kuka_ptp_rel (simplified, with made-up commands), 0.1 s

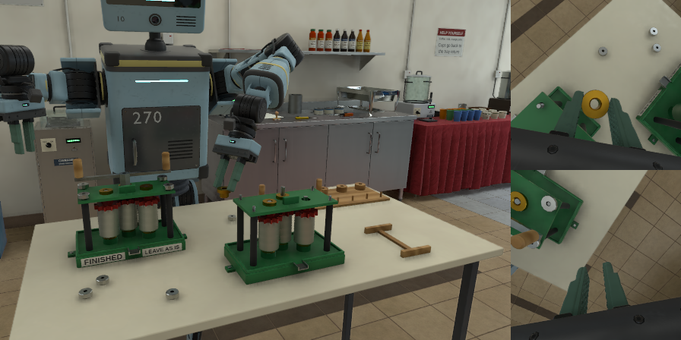R joints 115 78 -91 119 100 -101 -3, 349 -392 317, 0 0 -100, 70 -71 0, 20. L joints 124 19 -133 87 -52 31 166, 558 53 233, 26 -43 -86, -86 -51 0, 34. Torso joints 512. Base. Camera 1473 -272 540, -88 39 -27, 40 91 1

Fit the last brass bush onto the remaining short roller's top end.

L: PTP_REL {A1 1.00, A2 2.68, A3 -0.51, A4 0.66, A5 0.15, A6 0.81, A7 -0.89}
L: GRIP(23.7)
